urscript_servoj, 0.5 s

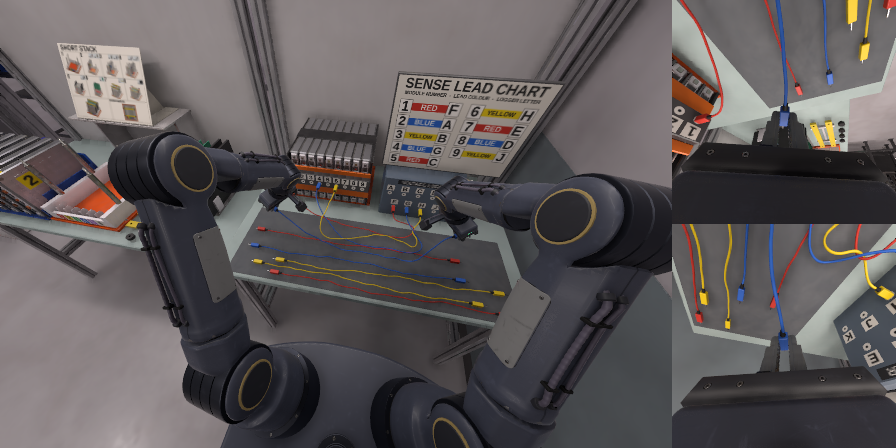R joints -21 37 -20 94 -47 51 96, 547 -278 157, 22 -43 -87, 88 47 0, 12. L joints -5 33 -9 94 -55 51 93, 546 341 156, 23 43 -88, -88 47 0, 12. Torso joints 531. Base. Camera 49 16 717, 63 13 -77, 20 -98 0
servoj([-0.3625, 0.6374, -0.3499, 1.6348, -0.8257, 0.8829, 1.6725]) # right
rq_move(228) # right
servoj([-0.0856, 0.5675, -0.1502, 1.6319, -0.9621, 0.8837, 1.6287]) # left
rq_move(228) # left
set_torso([0.531])
set_base([0.000, 0.000, 0.0000])

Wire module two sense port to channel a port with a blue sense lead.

servoj([-0.3999, 0.6512, -0.2328, 1.6130, -0.8611, 0.8045, 1.4383]) # right
rq_move(255) # right
servoj([-0.0065, 0.5329, -0.0541, 1.6314, -0.9674, 0.7354, 1.2479]) # left
rq_move(255) # left
set_base([0.000, 0.000, -0.0002])
